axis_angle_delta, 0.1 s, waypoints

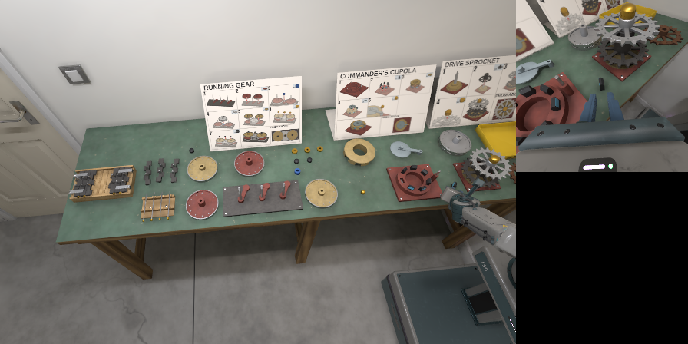R 201 -332 66, -48 -61 -63, -79 61 1, 20. Base. Camera 988 168 1127, -2 -53 -84, -100 9 -3

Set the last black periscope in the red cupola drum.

position: -0.6 -0.8 -0.2; gripper: 2.9
base: 0.0 0.0 0.0
